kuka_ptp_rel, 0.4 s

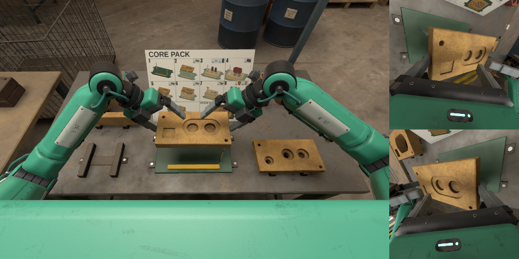R joints 44 41 -47 126 -101 82 69, 451 -78 212, 1 58 -82, -1 -82 -58, 110. L joints 33 33 -32 126 -106 95 65, 451 86 210, 0 -58 -81, 1 -81 58, 110. Torso joints 742. Base. Head 0 57. Camera 126 0 669, 54 0 -84, 0 -100 0

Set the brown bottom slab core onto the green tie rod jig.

R: PTP_REL {A1 -1.45, A2 0.18, A3 -0.88, A4 -0.61, A5 -1.36, A6 -1.18, A7 -1.95}
L: PTP_REL {A1 -1.96, A2 0.56, A3 -0.61, A4 -0.03, A5 -1.89, A6 -1.62, A7 -1.16}
